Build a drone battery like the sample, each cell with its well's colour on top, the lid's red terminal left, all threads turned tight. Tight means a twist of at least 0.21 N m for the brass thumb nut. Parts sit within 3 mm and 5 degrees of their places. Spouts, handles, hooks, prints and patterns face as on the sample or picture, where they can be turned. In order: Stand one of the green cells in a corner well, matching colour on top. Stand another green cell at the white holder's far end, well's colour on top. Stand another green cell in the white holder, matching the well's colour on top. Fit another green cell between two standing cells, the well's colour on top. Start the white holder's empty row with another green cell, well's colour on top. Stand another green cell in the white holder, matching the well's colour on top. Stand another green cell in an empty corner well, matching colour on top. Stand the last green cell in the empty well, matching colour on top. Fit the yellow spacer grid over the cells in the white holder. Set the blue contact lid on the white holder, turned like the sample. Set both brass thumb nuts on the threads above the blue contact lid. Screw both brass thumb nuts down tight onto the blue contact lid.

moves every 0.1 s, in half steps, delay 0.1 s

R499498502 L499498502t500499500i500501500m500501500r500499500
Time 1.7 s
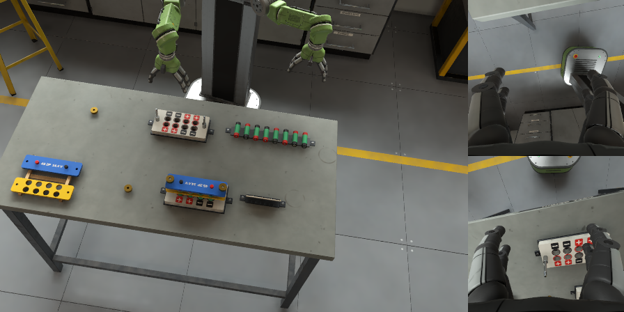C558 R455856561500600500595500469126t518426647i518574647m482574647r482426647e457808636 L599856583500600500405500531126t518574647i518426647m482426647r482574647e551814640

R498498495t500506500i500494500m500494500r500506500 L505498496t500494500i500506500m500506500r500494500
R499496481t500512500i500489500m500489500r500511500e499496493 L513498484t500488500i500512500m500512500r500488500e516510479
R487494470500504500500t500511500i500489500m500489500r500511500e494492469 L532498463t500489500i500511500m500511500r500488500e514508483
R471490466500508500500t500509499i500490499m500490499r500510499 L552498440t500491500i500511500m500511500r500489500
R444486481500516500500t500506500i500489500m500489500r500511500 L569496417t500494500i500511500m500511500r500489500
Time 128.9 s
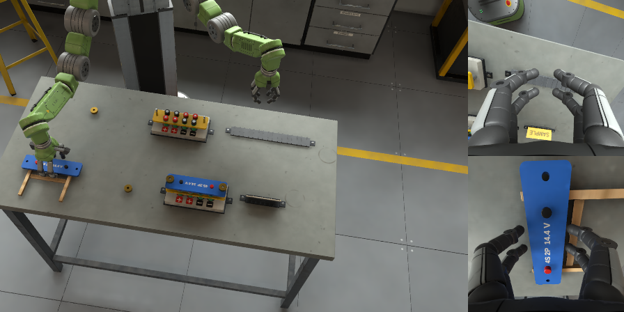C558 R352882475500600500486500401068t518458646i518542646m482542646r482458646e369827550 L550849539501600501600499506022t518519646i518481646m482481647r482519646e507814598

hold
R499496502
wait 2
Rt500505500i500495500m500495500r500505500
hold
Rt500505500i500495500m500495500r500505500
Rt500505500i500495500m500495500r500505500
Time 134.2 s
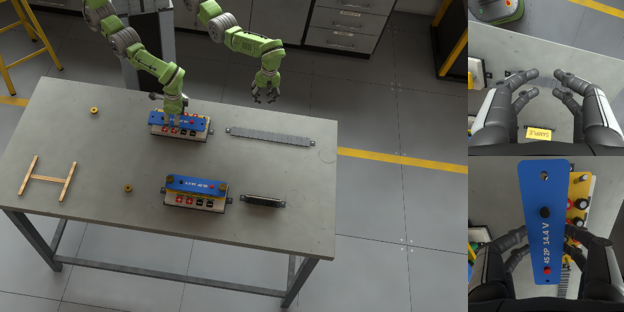C558 R464857514500600500514500599053t518466646i518534646m482534646r482466646e416814571 L550849540500600501600500506022t518519646i518481646m482481647r482519646e507814598

R500498532
R502498542
R504502550
R504502550
R502504542
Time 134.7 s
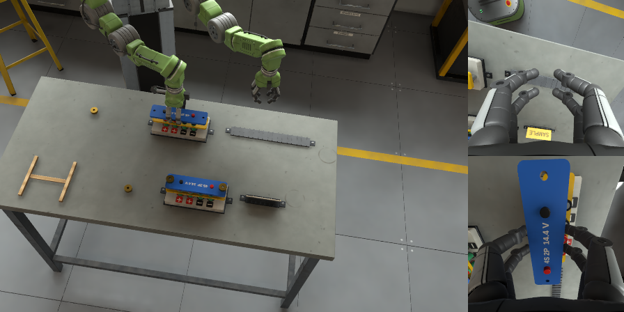C558 R465857524500600500514500599053t518466646i518534646m482534646r482466646e414816577 L550849540500600501600500506022t518519646i518481646m482481647r482519646e507814598

R500506530
R499508513
R500506504
hold
hold
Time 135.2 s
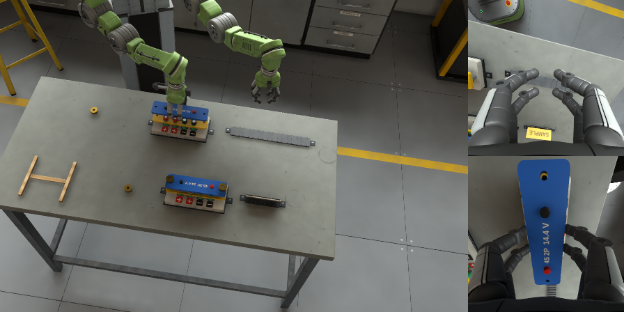C558 R466859527500600500514500599053t518466646i518534646m482534646r482466646e413818579 L550849539500600501600500506022t518519646i518481646m482481647r482519646e507814598

R496496503
hold
hold
R497502501
R497504501
R496506503
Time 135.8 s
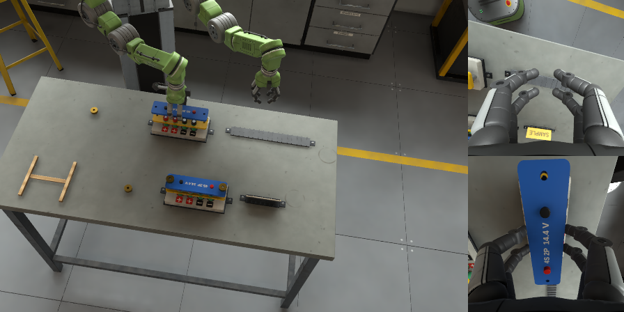C558 R466860527500600500514500599053t518466646i518534646m482534646r482466646e413818580 L550849540500600501600500506022t518519646i518481646m482481647r482519646e507814598

R496508503497500501500
R496512503
R496512503500500500500
R497510501
R497510501
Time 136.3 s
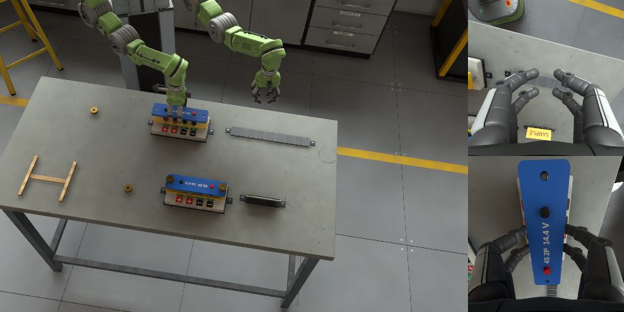C558 R466863527500600500514500599053t518466646i518534646m482534646r482466646e413820580 L550849540500600501600500506022t518519646i518481646m482481647r482519646e507814598

R496510503
R496508503
R496510503
R497510501
R497508501
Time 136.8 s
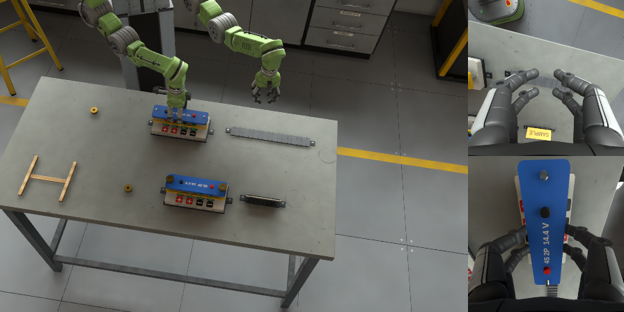C558 R466866528500600500514500599053t518466646i518534646m482534646r482466646e412822580 L550849540500600501600500506022t518519646i518481646m482481647r482519646e507814598

hold
hold
hold
R496502503t500508499i500488498m500488498r500512498 Lt500503500i500497500m500497500r500503500
Rt500499500i500499500m500499500r500500501
Ri500501500m500501500r500499500 Lm500498500r500502500
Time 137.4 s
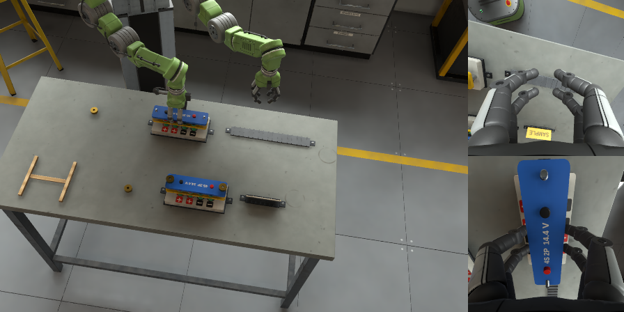C558 R466866528500600500515500599054t518465646i518535646m482535646r482465647e412822580 L550849540500600501600500506026t518522646i518479646m482479647r482521646e507814598

Rt500499500i500502500m500502500r500499500
Rt500499500i500502500m500502500r500499500
Rt500498500i500502500m500502500r500498500
Rt500494500i500505500m500505500r500494500
Rt500495500
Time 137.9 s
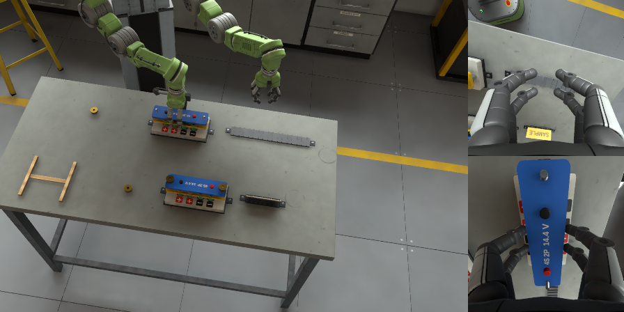C558 R466866528500600500515500599061t518461646i518538646m482538646r482462647e412823580 L550849540500600501600500506028t518522646i518478646m482478647r482522646e507814598

Rr500496500
hold
R497494501 L498498499500494500500
R497484501 L501500494500486500500
R497468501500498500500e503492495 L509500484500468500500e510492485
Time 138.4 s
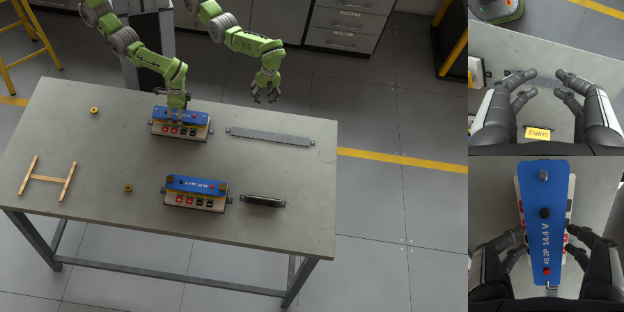C558 R466865528500600500514500599067t518458646i518541646m482541646r482458647e412822580 L550849539500600501599500510028t518522646i518478646m482478647r482522646e507814597

R496450503500494500500e505470496 L515502474500448500500e515486476
R496444507500478500500e502476497 L520504463498426499500e520480468
R493450512500456500500e504490497 L525504455498412499500e525480463
R489466519500434500500 L526506453498410499500e528488458
R485478524500414500500 L524502456498416499500
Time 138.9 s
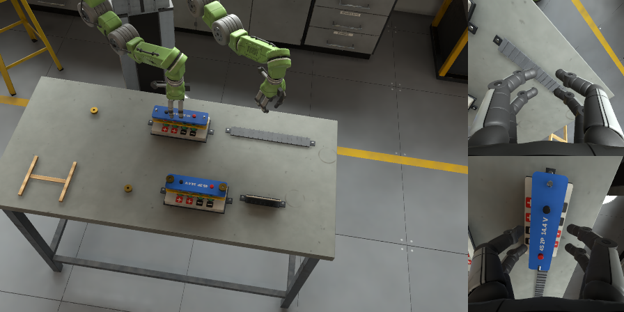C558 R465854530500600499486501599067t518458646i518541646m482541646r482458647e412818581 L556851529500600501574500567028t518522646i518478646m482478647r482522646e513810589

R480490528500400500500 L518502467498432499500
R481496530502394501500 L511500481498454499500
R482494529500398500500 L503498490498474499500
R485496526500408500500 L501496498
R488496521500428500500 L499498502499498497500
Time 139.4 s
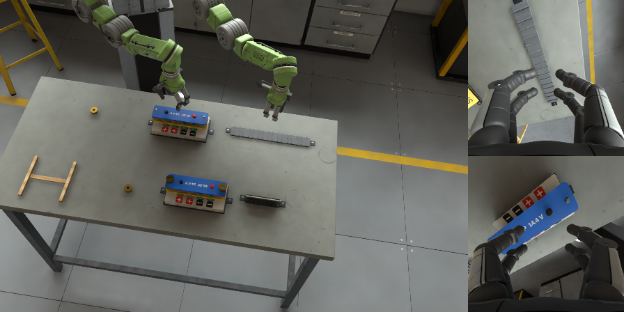C558 R461852537500600500412501547067t518458646i518541646m482541646r482458647e407813587 L560851524499600500545500589028t518522646i518478646m482478647r482522646e516809584

R490498513502450501500
R493498508500472500500 L497498501
R496500503500488500500
hold
hold
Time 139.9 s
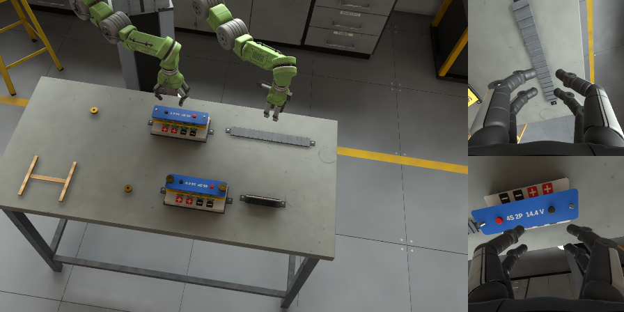C558 R460852538500600500405500530067t518458646i518541646m482541646r482458647e405812588 L560852524500600500545500589028t518522646i518478646m482478647r482522646e516809584

hold
hold
hold
L494496503
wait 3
B500500499
B500501493
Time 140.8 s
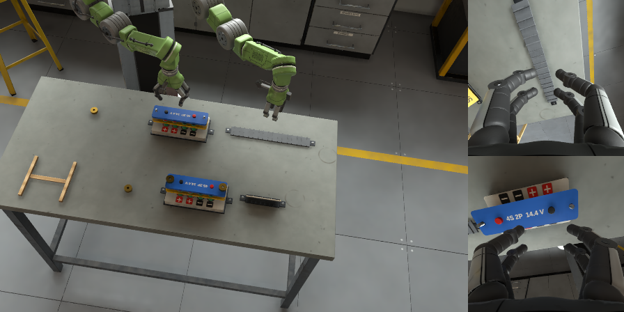C558 R460852538500600500405500531067t518458646i518541646m482541646r482458647e405812588 L559851524500600500545500589028t518522646i518478646m482478647r482522646e516809584

B500503483
B501505471
B502506461
B503507452
L496498500 B504508443
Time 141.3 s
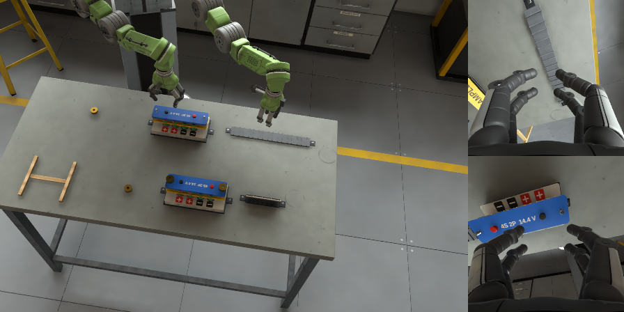C558 R453852535500600500408500539067t518458646i518541646m482541646r482458647e402812591 L550851512500600500553500585028t518522646i518478646m482478647r482522646e511809575

B504510435
B504511429
B504512424
B505512419
R498498503 B506512416
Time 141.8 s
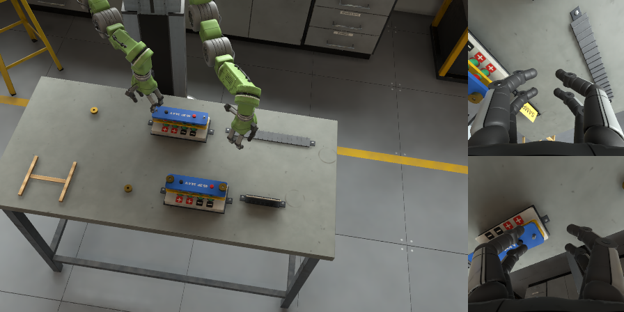C558 R431852531500600500420500560067t518458646i518541646m482541646r482458647e395812597 L520851484500600500572500570028t518522646i518478646m482478647r482522646e497809554

B506512414
B505512415
B505512416
B505512419
B505512423
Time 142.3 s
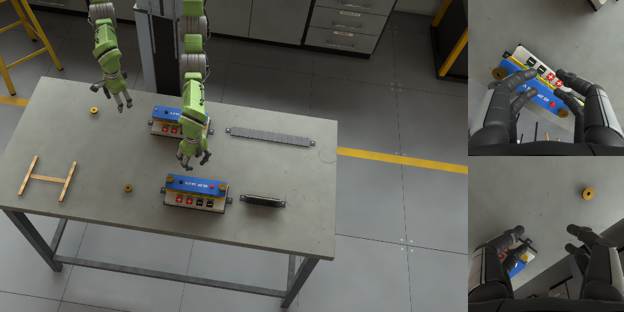C558 R404852532500600500442500581067t518458646i518541646m482541646r482458647e390812606 L475851462500600500589499545028t518522646i518478646m482478647r482522646e474809535

B504511428
B504510435
B503508443
B503507451
B502506461
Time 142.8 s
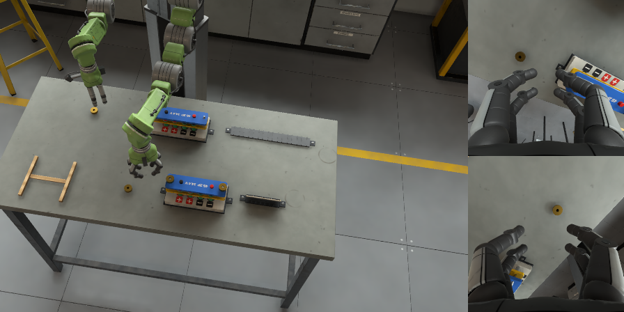C558 R383852540500600500464500593067t518458646i518541646m482541646r482458647e387812614 L434851454501600500598499521028t518522646i518478646m482478647r482522646e454809526

B502504471
B501503482
B500501492
hold
hold
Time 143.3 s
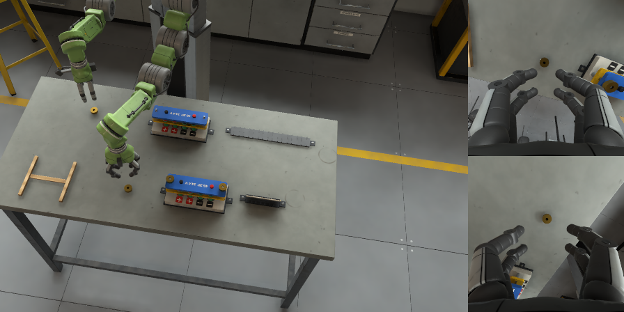C558 R378852543500600500470500595067t518458646i518541646m482541646r482458647e387812616 L424851454501600500599499515028t518522646i518478646m482478647r482522646e448809524

hold
hold
hold
R501512503t500506501i500494501m500494501r500506500 L499510502
R500526504t500511501i500489501m500489501r500511500 L499526502
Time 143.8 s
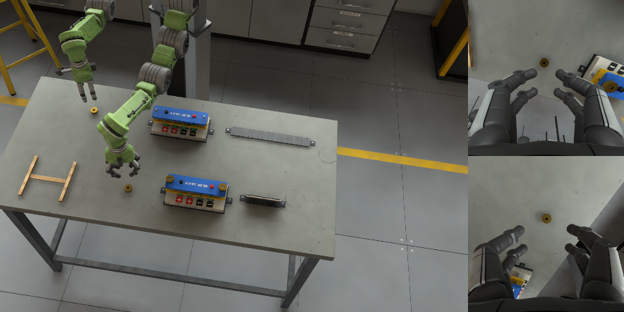C558 R378852543500600500470500595067t518458646i518541646m482541646r482458647e387812616 L424851454500600500599500515028t518522646i518478646m482478647r482522646e448810524

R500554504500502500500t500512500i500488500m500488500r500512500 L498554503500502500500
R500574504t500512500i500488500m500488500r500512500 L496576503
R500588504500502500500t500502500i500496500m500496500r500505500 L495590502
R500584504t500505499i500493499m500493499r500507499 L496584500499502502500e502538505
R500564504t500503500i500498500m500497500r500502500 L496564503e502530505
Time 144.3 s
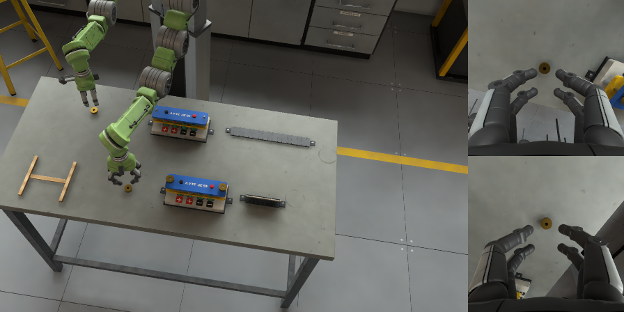C558 R378871543500600501471499596039t518473647i518527647m482527647r482473647e388824618 L423871453500600501599500514028t518522646i518478646m482478647r482522646e448818525

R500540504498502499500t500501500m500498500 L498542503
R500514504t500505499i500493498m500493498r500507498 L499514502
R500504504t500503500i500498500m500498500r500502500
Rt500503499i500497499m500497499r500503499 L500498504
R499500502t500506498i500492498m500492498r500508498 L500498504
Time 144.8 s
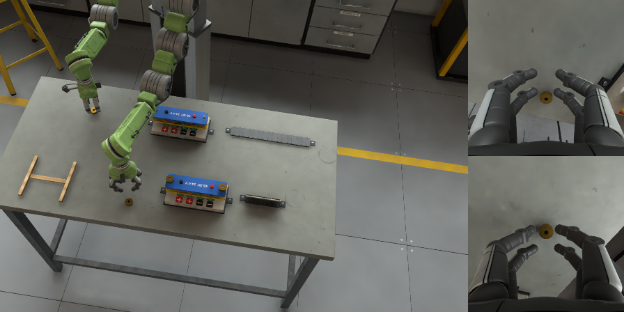C558 R378876543501600500472500596028t518478646i518522646m482522646r482478646e388827619 L423876453500600500599500514028t518522646i518478646m482478647r482522646e448821526

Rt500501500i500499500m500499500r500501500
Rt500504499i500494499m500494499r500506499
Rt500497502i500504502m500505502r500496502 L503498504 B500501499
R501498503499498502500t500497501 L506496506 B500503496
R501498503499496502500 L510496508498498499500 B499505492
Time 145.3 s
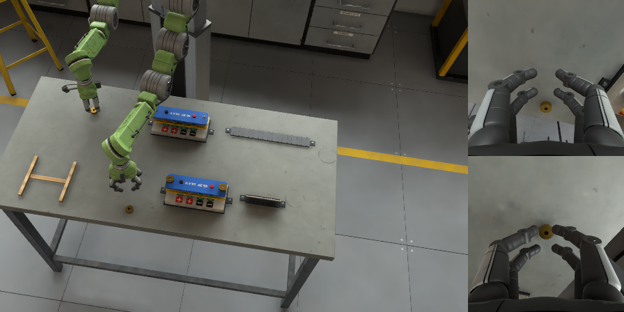C558 R378877543501600500472500596022t518480646i518519646m482519646r482481646e388827619 L423877453500600500599500513028t518522646i518478646m482478647r482522646e449821526

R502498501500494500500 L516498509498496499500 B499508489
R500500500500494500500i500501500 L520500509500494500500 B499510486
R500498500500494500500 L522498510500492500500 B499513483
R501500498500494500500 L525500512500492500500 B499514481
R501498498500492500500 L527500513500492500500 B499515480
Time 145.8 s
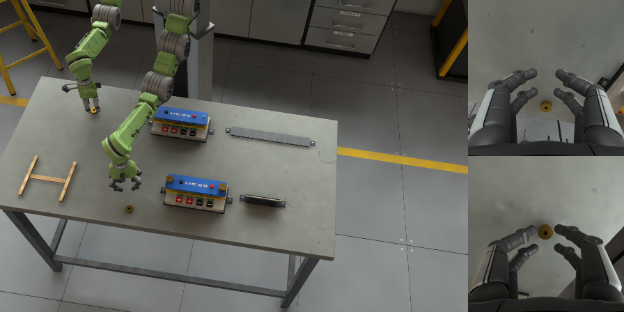C558 R378877543500600500471500596028t518478646i518522647m482522647r482478647e392827618 L423877453500600500599500513028t518522646i518478646m482478647r482522646e450824525

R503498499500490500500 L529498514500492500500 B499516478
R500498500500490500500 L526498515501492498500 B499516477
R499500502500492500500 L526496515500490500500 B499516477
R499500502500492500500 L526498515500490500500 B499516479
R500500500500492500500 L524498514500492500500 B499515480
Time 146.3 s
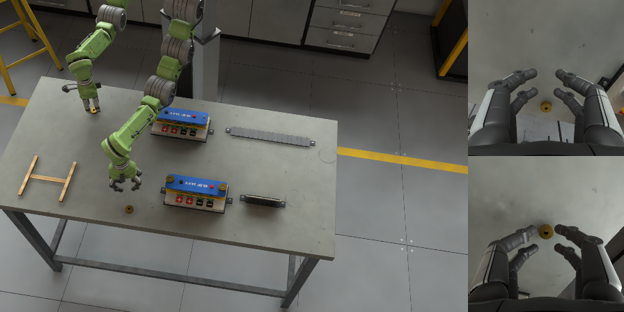C558 R378877543500600500472500596028t518478646i518522647m482522647r482478647e397827617 L423876453500600499599500513028t518522646i518478646m482478647r482522646e453827524

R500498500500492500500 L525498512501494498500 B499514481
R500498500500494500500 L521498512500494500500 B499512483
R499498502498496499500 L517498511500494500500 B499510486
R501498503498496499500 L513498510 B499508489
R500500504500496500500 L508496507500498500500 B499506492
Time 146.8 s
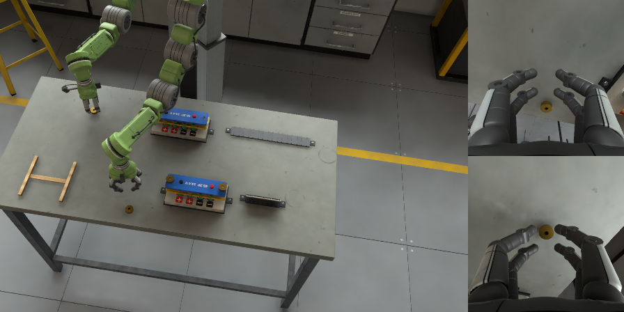C558 R378876543500600500472500596028t518478646i518522647m482522647r482478647e401826616 L423877453500600500599500513028t518522646i518478646m482478647r482522646e454829522

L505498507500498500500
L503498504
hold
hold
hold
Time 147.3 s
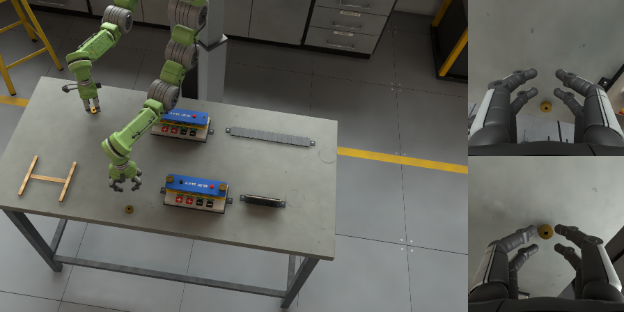C558 R378877543500600500472500596028t518478646i518522647m482522647r482478647e402826616 L423876453500600500599500513028t518522646i518478646m482478647r482522646e454830522

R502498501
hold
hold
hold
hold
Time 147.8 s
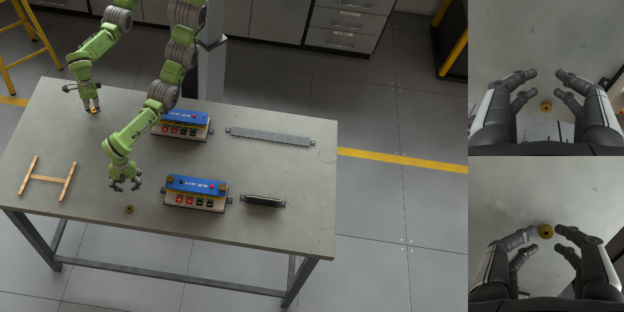C558 R378877543500600501472500596028t518478646i518522647m482522647r482478647e402826616 L423877453500600500599500513028t518522646i518478646m482478647r482522646e454829522

L501484503
L501468503
L501442503
L501424498
L504414481
L507420463
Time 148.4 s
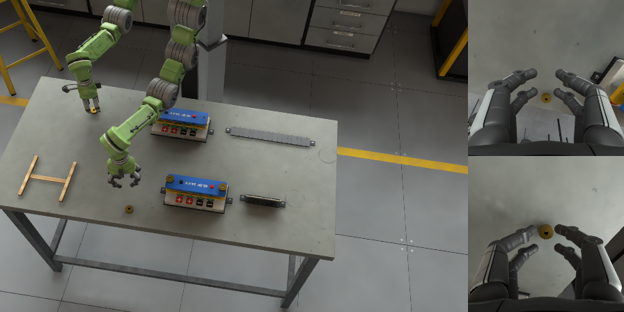C558 R378877543500600501472500596028t518478646i518522647m482522647r482478647e402826616 L423864452500600499599500513028t518522646i518478646m482478647r482522646e454822519

L512444438e491434442
L513476423e493440434
L514510425
L511534440
L506556464
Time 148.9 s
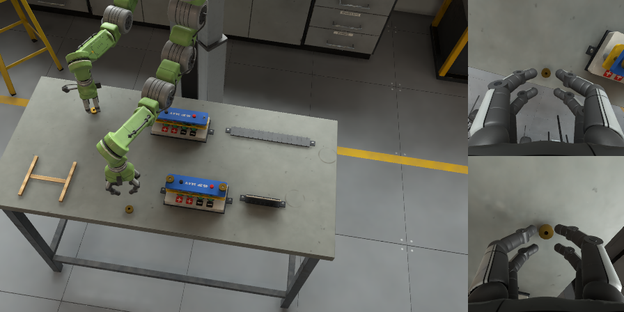C558 R378877543500600500472500596028t518478646i518522647m482522647r482478647e402826616 L426857436500600501599500513028t518522646i518478646m482478647r482522646e452810505

L503570486
L500572500
L500564504
L500546504
L501528503
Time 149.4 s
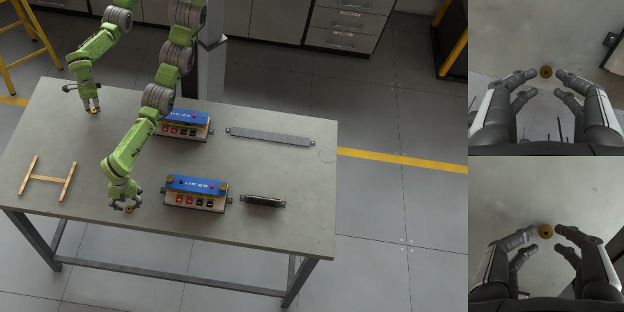C558 R378877543500600500472500596028t518478646i518522647m482522647r482478647e402826616 L426874432500600500599500513028t518522646i518478646m482478647r482522646e453815505

hold
L500502504
hold
hold
hold
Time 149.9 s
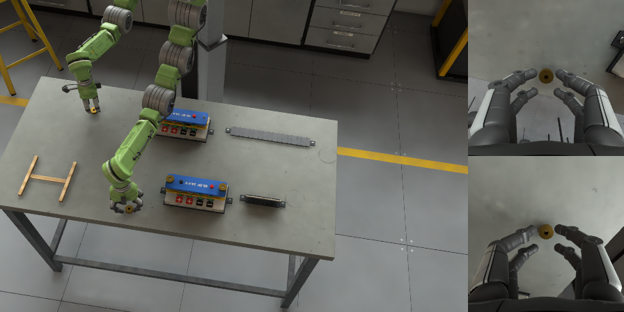C558 R378877543500600500472500596028t518478646i518522647m482522647r482478647e402826616 L426877432500600500599500513028t518522646i518478646m482478647r482522646e453816505

hold
hold
L499498502
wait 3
R501504503 L503502504
R501508503 L503506504
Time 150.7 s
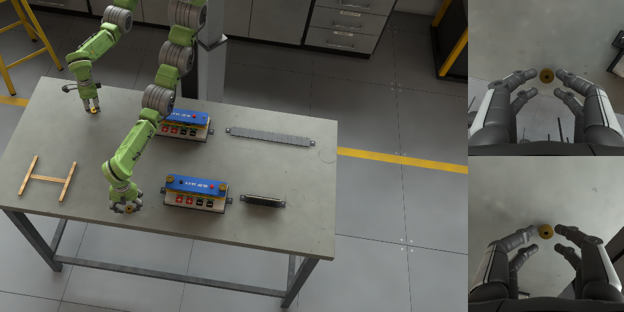C558 R378877543500600500472500596028t518478646i518522647m482522647r482478647e402826616 L426877432500600500599500513028t518522646i518478646m482478647r482522646e453816505

R501516503 L503514504
R501522503 L502520505500502500500
R501524503 L502522505
R501522503 L500522504
R501516503 L501516503
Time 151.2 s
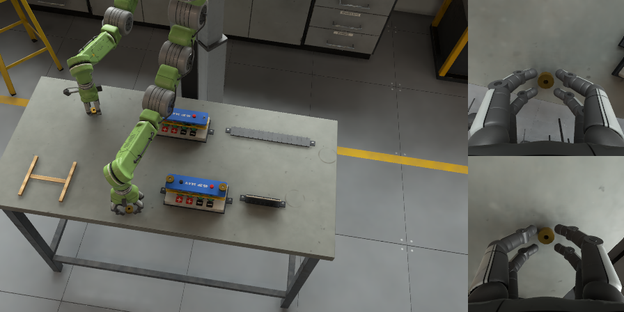C558 R378882543500600501472499596028t518478646i518522647m482522647r482478647e402829616 L426882432500600500599500512028t518522646i518478646m482478647r482522646e453817505

R500510504 L501510503
R500504504
hold
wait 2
Rt500505500i500495500m500495500r500505500 Lt500496500i500504500m500505500r500496500
hold
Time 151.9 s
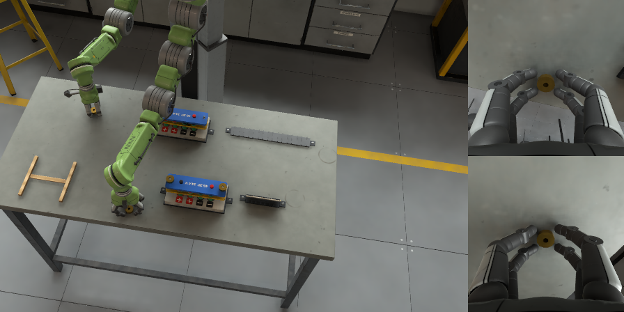C558 R378884543500600500472500596028t518478646i518522647m482522647r482478647e402830616 L426884432500600500599500512028t518522646i518478646m482478647r482522646e453817505

Rt500505500i500495500m500494500r500505500 Lt500496500i500504500m500505500r500496500
Rt500505500i500495500m500494500r500505500 Lt500496500i500504500m500505500r500496500
Rt500505500i500495500m500494500r500505500 Lt500496500i500504500m500505500r500496500
Rt500505500i500495500m500494500r500505500 Lt500496500i500504500m500505500r500496500
Rt500503500i500497500m500498500r500503500 Lt500496500i500504500m500505500r500495500
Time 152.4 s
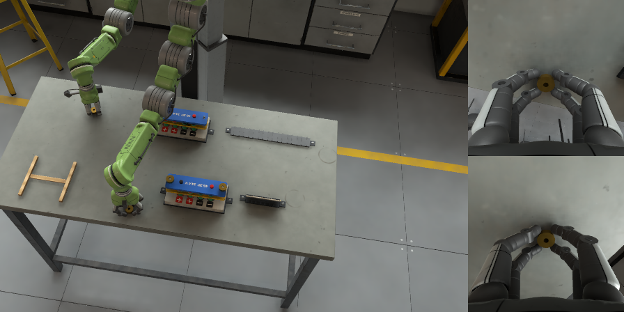C558 R378884543500600500472500596011t518487647i518514647m482513647r482486647e402829616 L426884432500600500599500512015t518515646i518484646m482486647r482516646e453817505

Rt500504499i500494498m500494498r500506498 Lt500496500i500504500r500496500
Rt500506497i500490495m500489495r500510495 Lt500496500i500504500r500496500
Rt500507497i500489495m500488495r500511495 Lt500499500i500503499m500504499r500497499
Rt500507497i500490496m500490496r500509496 Lt500496498i500508497m500509496r500493497
Rr500508497
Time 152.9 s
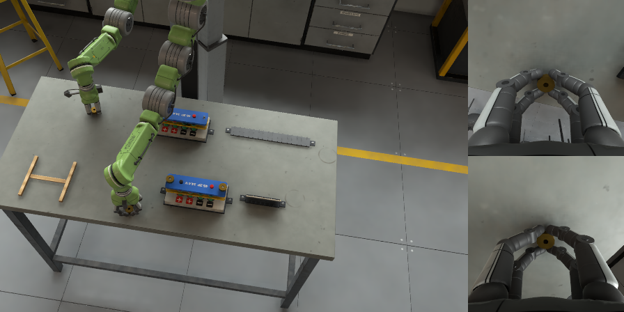C558 R378884543500600501472500596000t519491645i518507644m482507645r482492645e402830616 L426884432500600500599500512007t518511647i518488646m482491647r482511646e453817505

R499494502 L500492504t500495498i500508497r500493497
R501484503 L500482504t500494497i500508496r500493497
R501468503 L500466504m500505498
R501448503 L502446505t500493497i500509496m500507497
R499428502t500505498i500492497m500491496r500509496 L503426504m500508497r500492497
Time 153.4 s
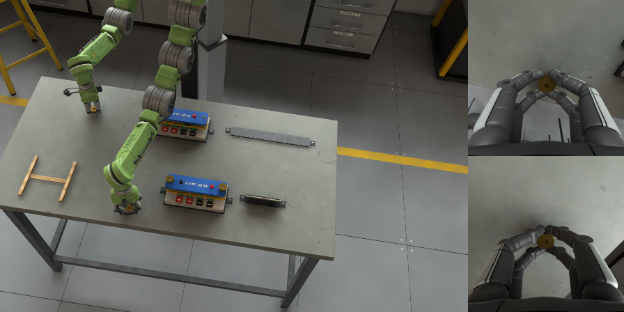C558 R378880543500600500472500596000t519492645i518507644m482506645r482492645e402827616 L426880432500600500599500512002t519509645i518491645m482494645r482508645e453817505

R501414503t500507497i500490496m500490495r500511495 L501410503t499494498i500510496m500511495r500490496
R493412505500494500500t499508497i500489495m500488495r500512495 L494408510501496498500t499493497i500511495m500512494r500488494
R479420509500484500500t499508497i500488495m500487494r500514494 L486420524501490498500t499492497i500512495m500512494r500487494
R456436514500466500500i500489495m500488495r500513495 L473438544502480501500
R429454520500448500500t499506498i500491496m500491496r500511496e474466493 L459456569502468501500e492502514
